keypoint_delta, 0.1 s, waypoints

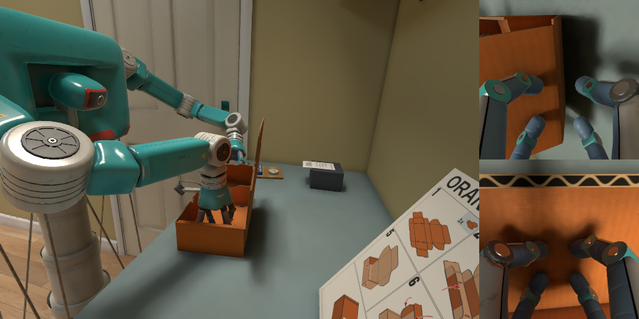R -47 356 543, 6 99 10, 79 -10 60, 32, tips 0 -22 122, 23 0 123, 0 23 123, -24 0 123. L -20 298 760, -6 67 -74, -59 58 57, 44, tips 0 29 123, 29 0 123, 0 -29 123, -30 0 123. Base. Camera 373, 1 30 95, 100 -2 0

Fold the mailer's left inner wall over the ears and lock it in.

R499511498489501493511498509t500487505i500500500m500500500r499500500 L498492479497500501502494497t500502500i501500500m500499500r500500500 B500500500
